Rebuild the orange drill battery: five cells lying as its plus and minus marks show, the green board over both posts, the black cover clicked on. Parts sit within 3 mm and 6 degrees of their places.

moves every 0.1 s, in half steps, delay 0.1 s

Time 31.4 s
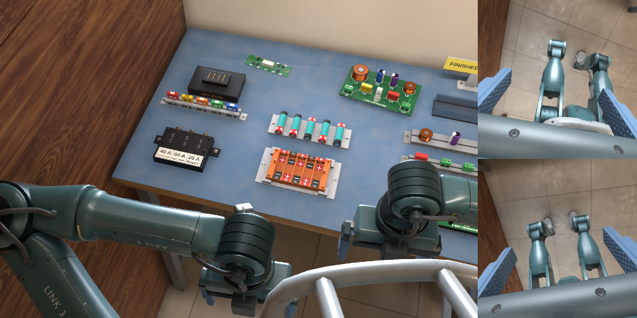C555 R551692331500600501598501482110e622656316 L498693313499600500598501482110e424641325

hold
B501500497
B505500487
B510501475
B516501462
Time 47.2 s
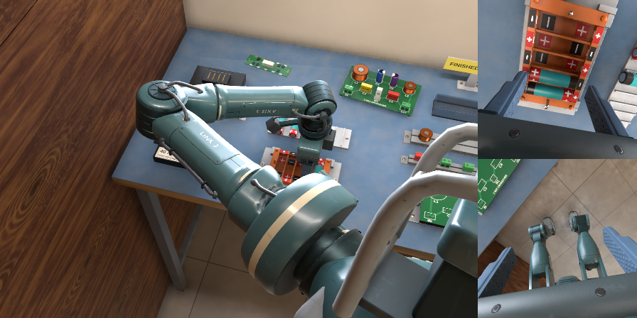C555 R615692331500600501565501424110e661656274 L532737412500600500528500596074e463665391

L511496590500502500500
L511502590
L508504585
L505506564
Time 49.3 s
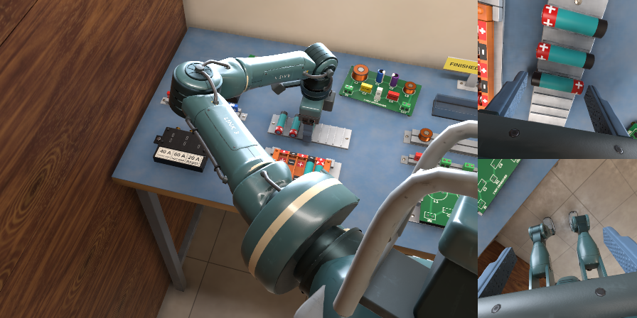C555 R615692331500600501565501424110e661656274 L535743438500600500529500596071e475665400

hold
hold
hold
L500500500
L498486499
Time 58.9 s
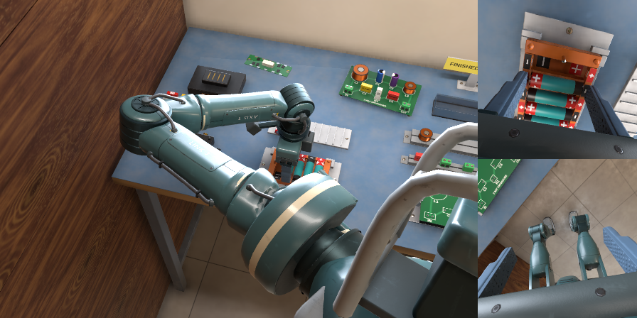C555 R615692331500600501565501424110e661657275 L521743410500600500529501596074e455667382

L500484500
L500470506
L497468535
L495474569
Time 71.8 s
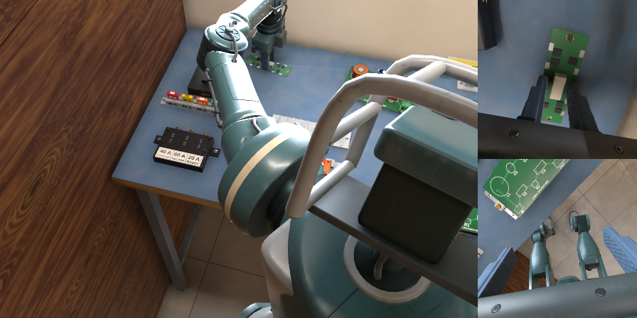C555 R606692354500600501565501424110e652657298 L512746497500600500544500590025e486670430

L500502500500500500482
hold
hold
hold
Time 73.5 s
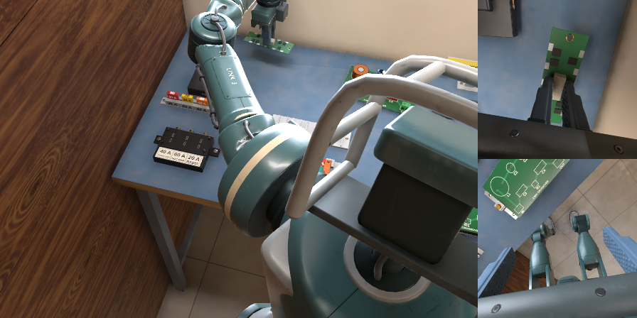C555 R606692354500600501565501424110e653657298 L512726497500600500544500590013e482662428

B492482534
B490477544
B490477543
B492483532
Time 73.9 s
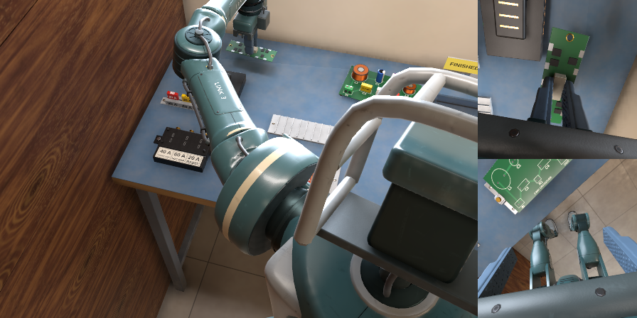C555 R603692353500600501573501431110e655657303 L494726486500600500535500594013e471662413

B496492515
hold
hold
hold
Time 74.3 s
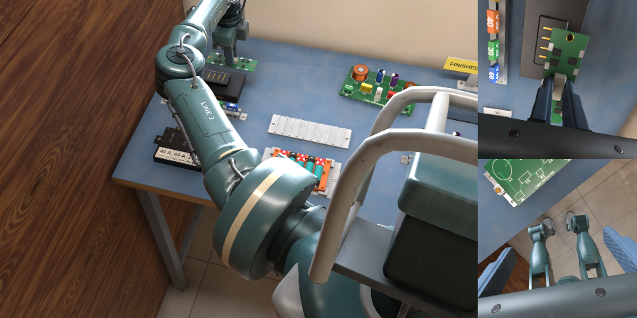C555 R602692353500600501575501434110e656657304 L488726481500600500531500595013e469662409

hold
hold
hold
L508500486
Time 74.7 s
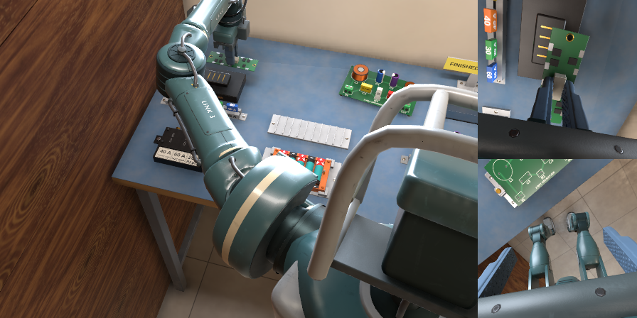C555 R602692353500600501575501434110e656657304 L488726481500600500531500595013e469662409

L516500470
L526500448
L538502429
L545502415
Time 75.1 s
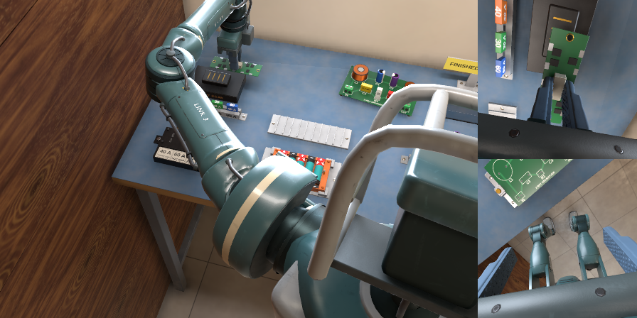C555 R602692353500600501575501434110e656657304 L492726473500600500531500595013e460662404

L549502405498498499500
L550502403
L550502402
L550504402
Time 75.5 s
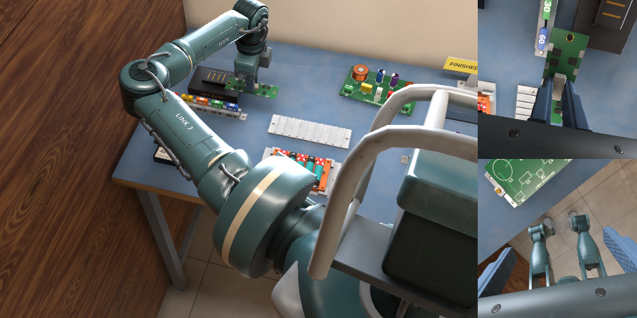C555 R602692353500600501575501434110e656657304 L503727453500600500530500595013e451663398

L552504404
L551504406498498499500
L552504404
L550504403
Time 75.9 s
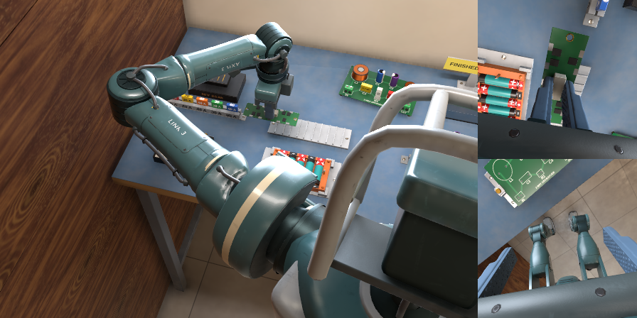C555 R602692353500600501575501434110e656657304 L514727432500600500529500596013e449664395

L550504403
L546512413
L539522427
L525528452
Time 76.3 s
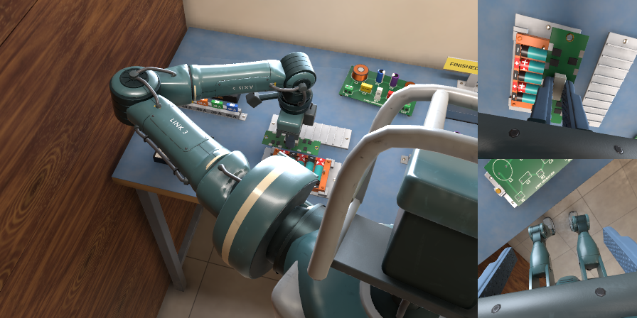C555 R602692353500600501575501434110e656657304 L524729413500600500529500596013e452664398

L513528477
L505518493
L501506498500498500500
hold
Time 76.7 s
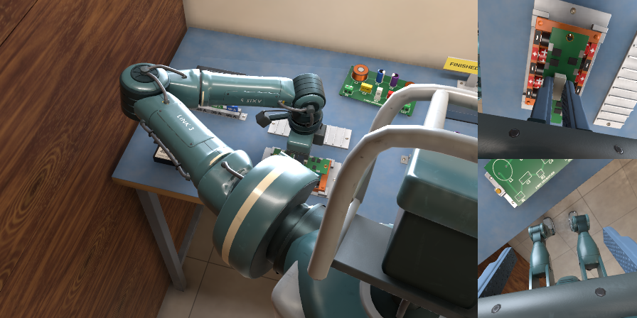C555 R602692353500600501575501434110e656657304 L526734408500600500529500596013e453665399

L500500500
hold
hold
L499510502501502498500e500494500
L499520504
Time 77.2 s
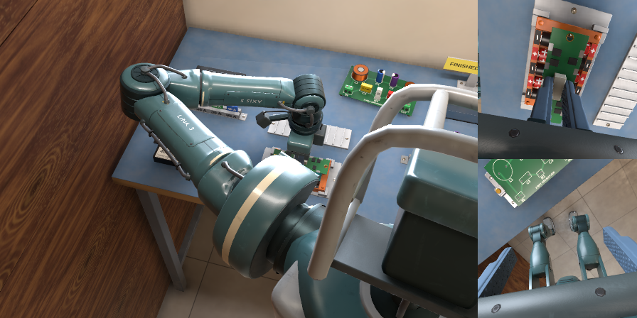C555 R602692353500600501575501434110e656656304 L526735408500600500529500596013e453665399

L499524504500502500500
L500522500
L500518500
L500514500
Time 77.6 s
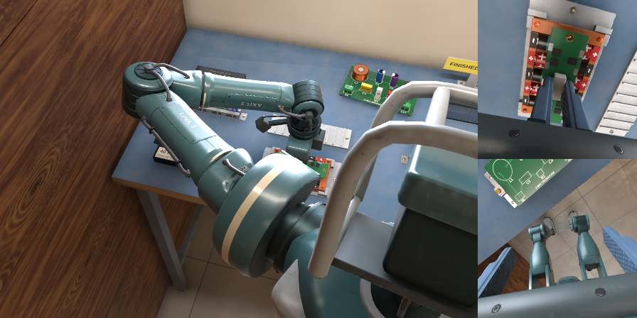C555 R602692353500600501575501434110e656656304 L526739408500600500530500596013e454665400

L500508500
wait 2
L500502500
L500500500498500499512
hold
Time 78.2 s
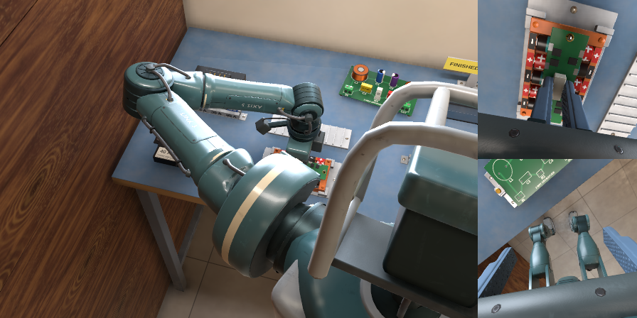C555 R602692353500600501575501434110e656656303 L526740408500600500530500595014e454665400

hold
hold
L500496500500500500540
L499484502500500500540
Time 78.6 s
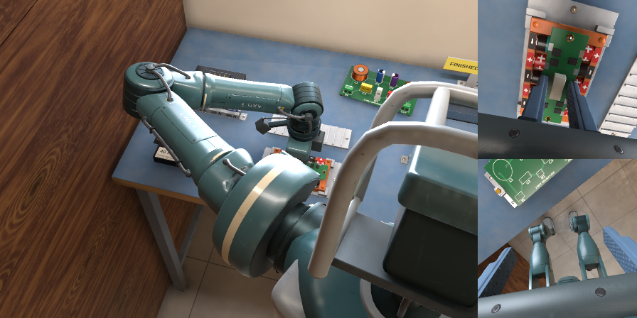C555 R602692353500600501575501434110e656656304 L526740408500600499530501596034e454665400

L496468505503498499532
L487452518
L475444538
L457460567
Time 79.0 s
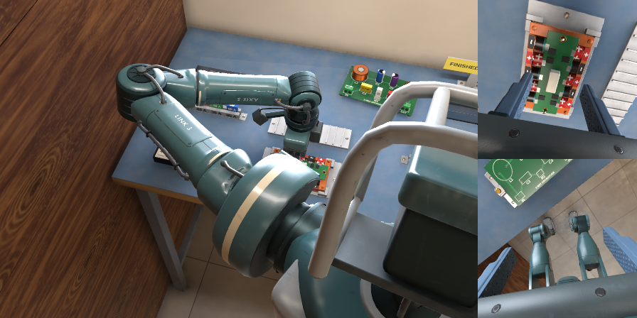C555 R602692353500600501575501434110e656656304 L523731413501600501529499596066e451664397

L442482589
L437496598499498502500
L437500598
L438500596
